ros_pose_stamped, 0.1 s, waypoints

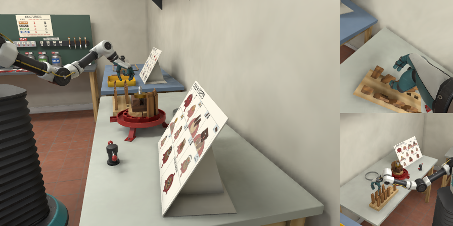R 701 -217 161, 8 9 -99, 76 -65 0, 38, tips 14 20 124, 23 74 125, 6 73 125, -10 40 66, -21 39 59. Base. Camera -319 -1346 454, 75 57 -33, 61 -80 0
pose: {position: {x: 0.7013, y: -0.2175, z: 0.1607}, orientation: {x: -0.905, y: -0.420, z: -0.055, w: 0.026}}
gripper: {position: 0.0385}
thumb: {thumb_x: 0.0144, thumb_y: 0.0202, thumb_z: 0.1239}
index: {index_x: 0.0234, index_y: 0.0740, index_z: 0.1249}
middle: {middle_x: 0.0059, middle_y: 0.0734, middle_z: 0.1250}
ring: {ring_x: -0.0101, ring_y: 0.0404, ring_z: 0.0658}
little: {little_x: -0.0211, little_y: 0.0392, little_z: 0.0594}
base: {forward: 0.0000, left: 0.0000, turn_left: 0.000}

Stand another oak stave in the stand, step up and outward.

pose: {position: {x: 0.7005, y: -0.2171, z: 0.1454}, orientation: {x: -0.905, y: -0.421, z: -0.056, w: 0.027}}
gripper: {position: 0.0270}
thumb: {thumb_x: 0.0154, thumb_y: 0.0282, thumb_z: 0.1239}
index: {index_x: 0.0234, index_y: 0.0660, index_z: 0.1249}
middle: {middle_x: 0.0059, middle_y: 0.0654, middle_z: 0.1250}
ring: {ring_x: -0.0101, ring_y: 0.0403, ring_z: 0.0653}
little: {little_x: -0.0208, little_y: 0.0389, little_z: 0.0595}
base: {forward: -0.0001, left: 0.0006, turn_left: 0.000}
